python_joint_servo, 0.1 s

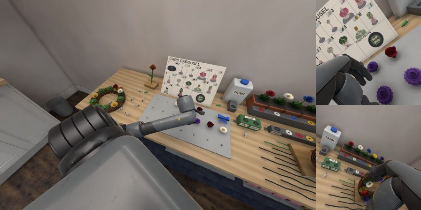R joints 30 79 2 127 74 -93 43, 520 -312 419, 0 0 -100, 100 0 0, 96, tips 17 -13 122, 29 106 123, 6 107 125, -18 107 121. L joints 5 26 -27 115 -6 -87 59, 526 221 83, 0 0 -100, -90 -43 0, 47, tips 17 -15 123, 26 -79 125, 6 -79 124, -13 -40 66. Torso joints 718. Base. Head 45 50. Camera 105 54 649, 46 46 -76, 71 -71 0
right.servo_j([0.517, 1.377, 0.028, 2.208, 1.296, -1.623, 0.756])
right.gripper.move(0.096)
right.move_thumb(0.017, -0.013, 0.122)
right.move_index(0.029, 0.106, 0.123)
right.move_middle(0.006, 0.107, 0.125)
right.move_ring(-0.018, 0.107, 0.121)
left.servo_j([0.091, 0.455, -0.477, 2.013, -0.101, -1.521, 1.027])
left.gripper.move(0.047)
left.move_thumb(0.017, -0.015, 0.123)
left.move_index(0.026, -0.079, 0.125)
left.move_middle(0.006, -0.079, 0.124)
left.move_ring(-0.013, -0.040, 0.066)
torso.move(0.718)
base.move(0.000, 0.000, 0.000)
head.move(0.785, 0.871)

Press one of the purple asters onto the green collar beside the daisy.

right.servo_j([0.516, 1.376, 0.029, 2.210, 1.296, -1.623, 0.757])
left.servo_j([0.104, 0.452, -0.515, 1.971, -0.113, -1.488, 1.052])
left.gripper.move(0.048)
left.move_index(0.026, -0.078, 0.125)
head.move(0.784, 0.871)
